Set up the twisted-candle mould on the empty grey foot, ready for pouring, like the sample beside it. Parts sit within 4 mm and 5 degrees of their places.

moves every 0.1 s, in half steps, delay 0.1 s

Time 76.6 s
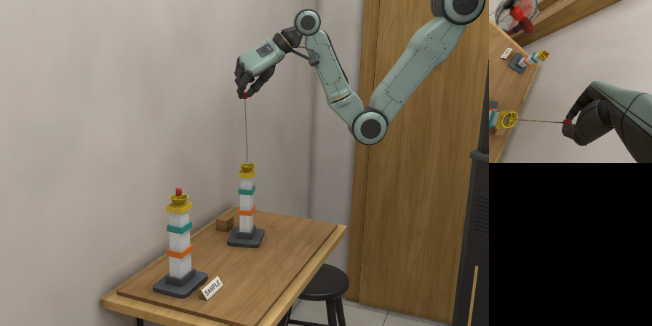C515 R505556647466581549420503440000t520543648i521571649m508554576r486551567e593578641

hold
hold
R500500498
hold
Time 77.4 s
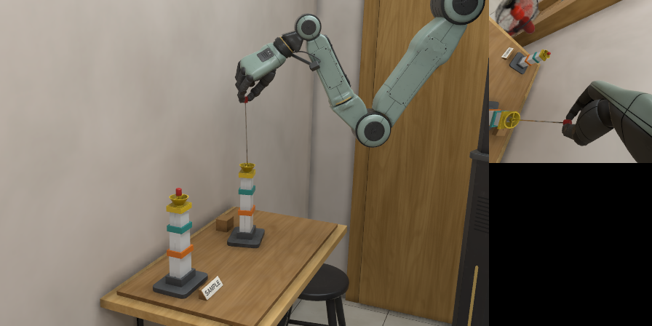C515 R506560648466581548420502440000t520543648i521571649m508554576r486551567e597580641

R506594501500500502500
R502604500
R500604500
R500606500
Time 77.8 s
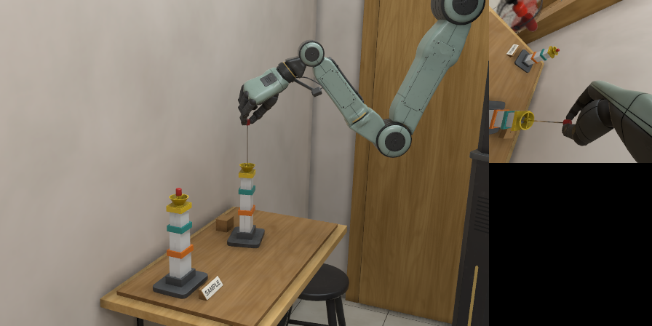C515 R507579648464580547420499440000t520543648i521571649m508554576r486551567e613588642

R500602500
R502578500
R502554498
R500534498
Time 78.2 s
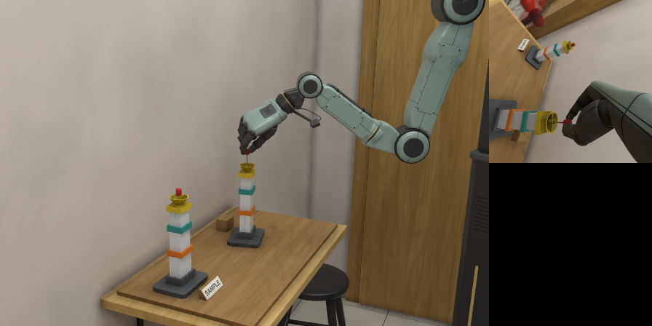C515 R507600649464580547420499440000t520543648i521571649m508554576r486551567e625592641

R500524500
R498512500
hold
hold
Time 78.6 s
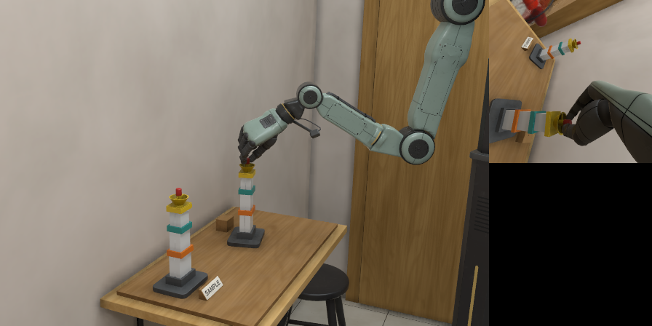C515 R507605648464580547420499440000t519543648i521571649m508554576r486551567e628592641

R500498500t501513496i502487496
Rt501505499i501495499
R500498500t500499500i500501500
R502496500
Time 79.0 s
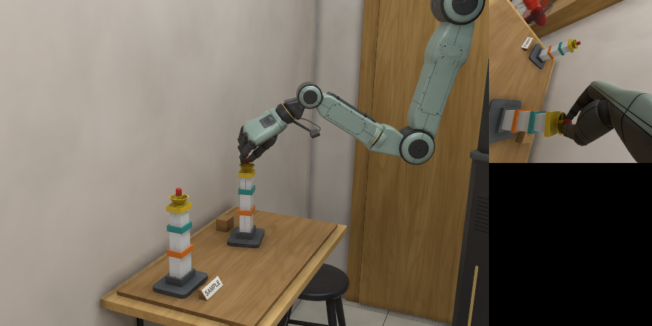C515 R507605648464580547420499440002t519542648i521572650m508554576r486551567e628592641

R503486496t500499500
R506474491i500501500
R511454486t500497500i499503500
R516434480t500493500i499505500m500499503r500499503
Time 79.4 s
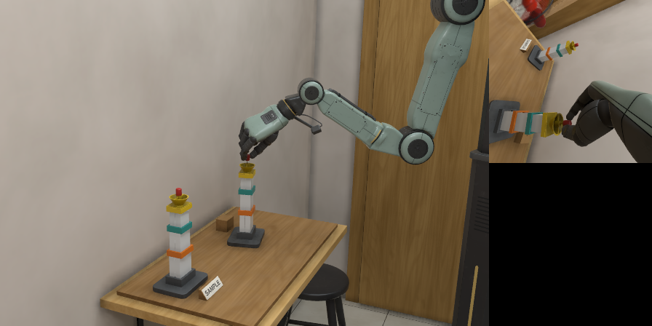C515 R508601647464580547420499440004t519541648i521573650m508554576r486551567e627592641

R520422477t500494500m500499504r500498507
R520420475t500496500m500499509r500498509
R516432478i500502500m500499505r500498508
R511454486r500499505
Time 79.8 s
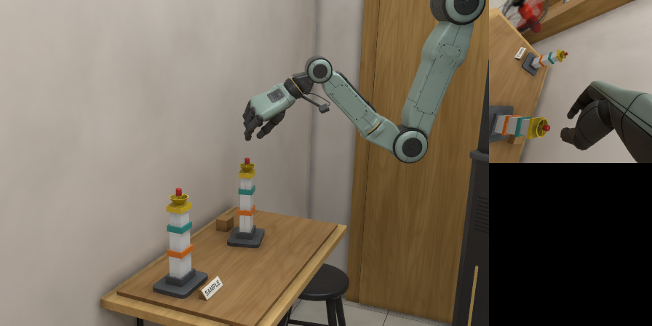C515 R512584642463580547420499440012t519535648i521578650m509553582r487549575e622591640

R505476493m499500503r500500503
hold
Rt500499500r500500501
Rm500500503
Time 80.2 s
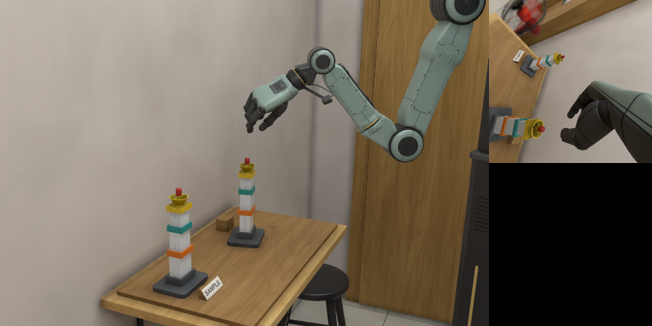C515 R513580640464580547420499440012t519534648i521579650m508552586r487549579e618590639

hold
Rm500500503
hold
hold
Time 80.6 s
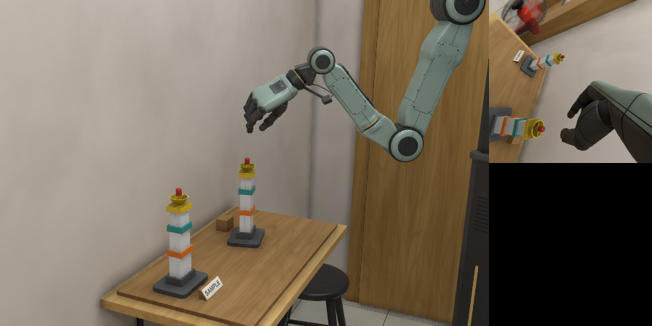C515 R513580640464580547420499440013t519534648i521579650m508552589r487548580e618590639

hold
hold
hold
hold
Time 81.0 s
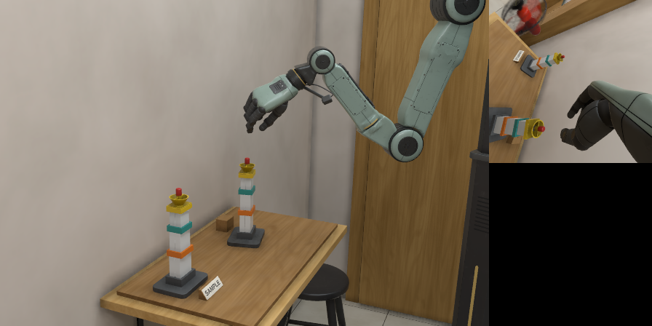C515 R513580640464580547420499440013t519534648i521579650m508552589r487548580e618590639

done
